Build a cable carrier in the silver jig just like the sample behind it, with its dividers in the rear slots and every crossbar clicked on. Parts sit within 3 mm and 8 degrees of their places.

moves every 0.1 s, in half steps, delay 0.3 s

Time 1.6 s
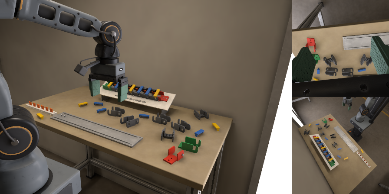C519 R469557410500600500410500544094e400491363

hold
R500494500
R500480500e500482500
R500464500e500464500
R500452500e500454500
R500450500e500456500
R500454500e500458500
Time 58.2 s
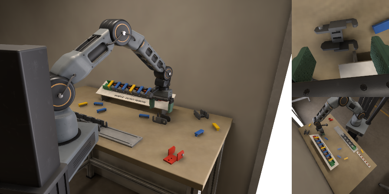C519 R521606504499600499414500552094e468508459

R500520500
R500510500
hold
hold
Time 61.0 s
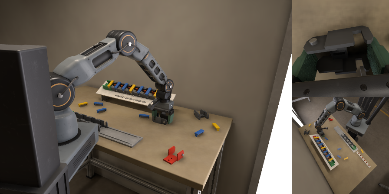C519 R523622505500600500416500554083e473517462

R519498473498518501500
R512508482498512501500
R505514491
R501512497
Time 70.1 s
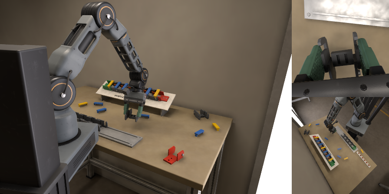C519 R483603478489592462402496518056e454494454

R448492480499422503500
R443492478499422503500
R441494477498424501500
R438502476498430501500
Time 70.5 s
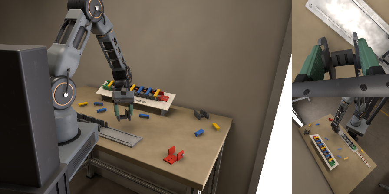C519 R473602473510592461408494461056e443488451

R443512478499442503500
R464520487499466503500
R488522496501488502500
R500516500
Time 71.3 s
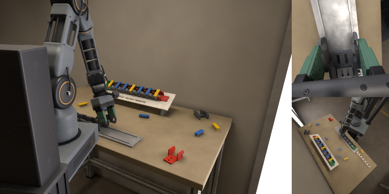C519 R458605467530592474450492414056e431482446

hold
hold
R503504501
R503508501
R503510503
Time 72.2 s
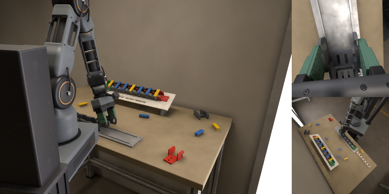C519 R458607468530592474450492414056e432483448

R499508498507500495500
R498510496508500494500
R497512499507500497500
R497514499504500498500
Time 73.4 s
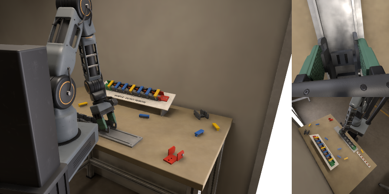C519 R458613468533592479449499414056e433486453

R500508500
hold
hold
R500500500500500500510
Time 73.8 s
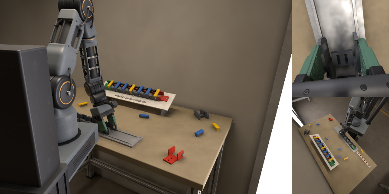C519 R458616468533592479449499414056e434488456

hold
hold
hold
hold
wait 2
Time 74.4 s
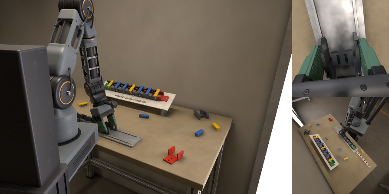C519 R458616468533592480449500414058e434488456

R500480500
R500454500
R499430498
R499420498500502500529
R499424498
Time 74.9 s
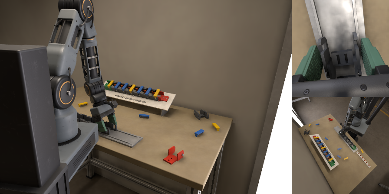C519 R458614468533592479449499414066e433487455

R500434500
R512460504498500501500
R527486508497498503500
R540502512495498504500
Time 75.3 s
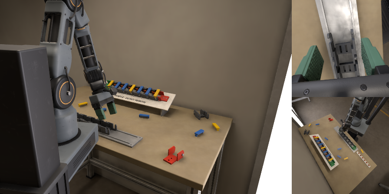C519 R458601468533592480448500415066e428479438

R546506516495498504500
R551506518496496506500
R557506522498494505500
R563506526498492505500
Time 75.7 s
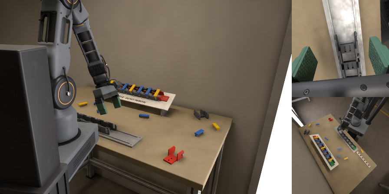C519 R462594469532592479449498414093e428478435

R568506528500490504500
R574506532500488504500
R577506535499486503500
R583506539501484502500
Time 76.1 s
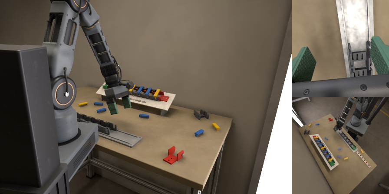C519 R472595473529593478452494413094e435481440

R587506542503484501500
R590506545502482499500
R595506547503478497500
R598504548503478497500
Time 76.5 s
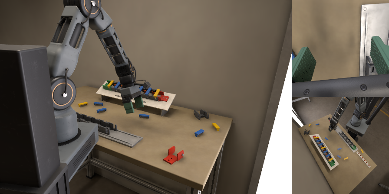C519 R490597481528594480462492408094e443485446

R601502549504478494500
R601502551503476492500
R601500551503474492500
R601498551504476490500
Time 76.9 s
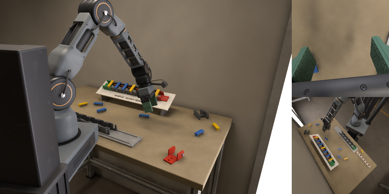C519 R510598490530594486475493403094e453492452

R602496553505476487500
R600496553505476485500
R600494552504476483500
R596492549504478483500
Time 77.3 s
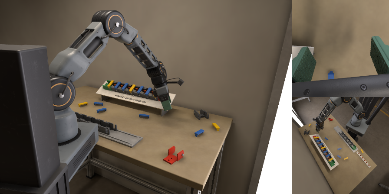C519 R529599499536593492490496401094e463502457

R592488548503480481500
R587486546505480481500
R583484543506482478500
R578480541506484478500
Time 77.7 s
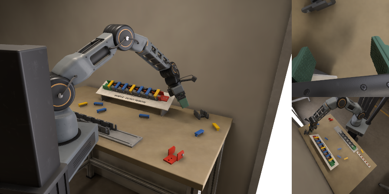C519 R553598510547588503508499400094e472514461

R569480541506486478500
R547506528505492485500
R521540513503496492500
R504560505
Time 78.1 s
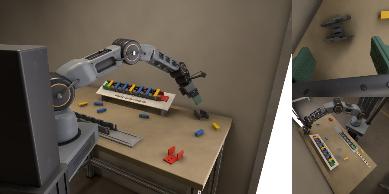C519 R568595518556582511519499402094e478527463

R499560503
R499550503
R501536502
R500518500
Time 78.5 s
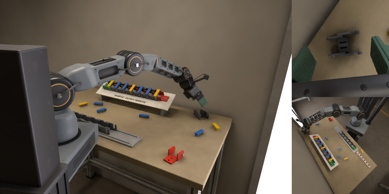C519 R576601522562577516525500403094e481538465

hold
hold
hold
hold
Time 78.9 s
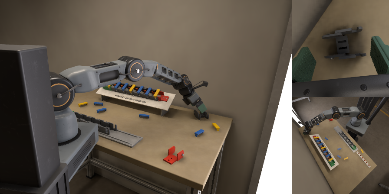C519 R576609523562577516525500403094e482543465

R501510497
R500520496
R501526497
R502526499
R502526499
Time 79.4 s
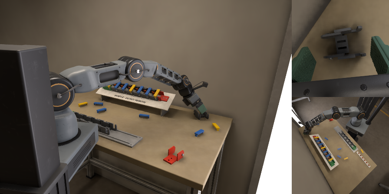C519 R576609522562576516525500403094e482544465

R500526500
R500524500
R500520500
hold
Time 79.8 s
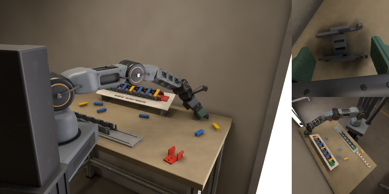C519 R577615522562576516525500403094e482548465

R500502500500502500460
R500498500500502500460
R498500501500500500460
hold
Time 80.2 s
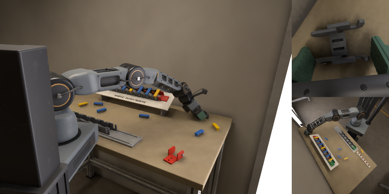C519 R577619522562576516525500403094e483551465

R500500500500500500460
R500500500500500500490
R500498500500500500490
R500488500500500500490
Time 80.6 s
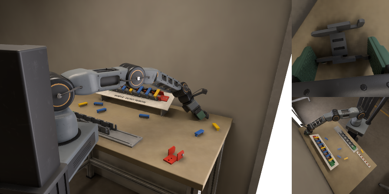C519 R576619522563576516524500403084e482551465

R498476496500504500500
R487468479500526500500
R471470462500552500500
R463478453500568500500
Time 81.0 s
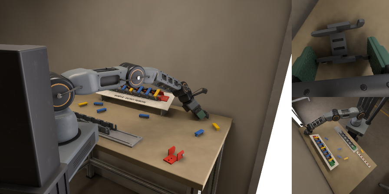C519 R577618522563576515524500403083e482550465

R459492450500574500500
R459506448500572500500
R460514452499564498500
R473520468497544499500
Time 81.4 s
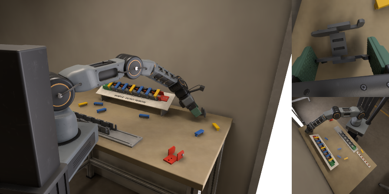C519 R571612514564577492487500401083e480541467

R488522486498522501500
R496516495
hold
hold
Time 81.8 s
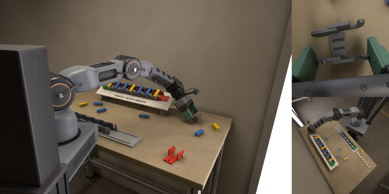C519 R564615506556576468451500413083e478543469

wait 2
R500500500
R500502500
R500506500
R500506500
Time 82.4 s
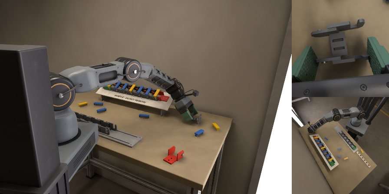C519 R564616506556576467449500414083e478545470

R501506502
R501506502
hold
R500504500
